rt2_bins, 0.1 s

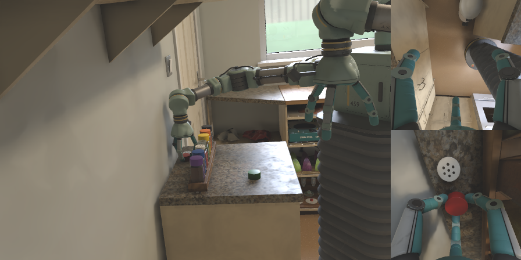R 502 -568 20, 0 0 -100, -26 97 0, 38, tips 0 -26 146, 24 15 146, -24 14 146. L 483 223 317, 0 0 -100, 0 -100 0, 142, tips 0 82 147, 71 -41 147, -71 -41 147. Base. Camera 1115 804 568, -42 -86 -28, -88 46 -10

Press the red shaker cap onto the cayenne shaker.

0 128 128 133 128 128 128 213 128 128 128 127 127 128 128 128 128 128 128 128 128 128 128 0 128 128 128 128 128 128 128 128 128 128 128 128
